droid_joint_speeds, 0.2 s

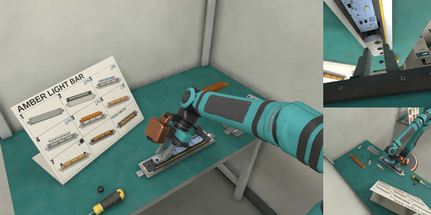R joints 12 -12 129 39 73 -113, 493 43 46, 5 61 -79, -100 8 0, 25. Camera 26 399 732, 62 -47 -63, -61 -79 -1

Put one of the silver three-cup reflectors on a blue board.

[0.00, 0.01, 0.01, 0.00, -0.02, -0.02, 1.00]
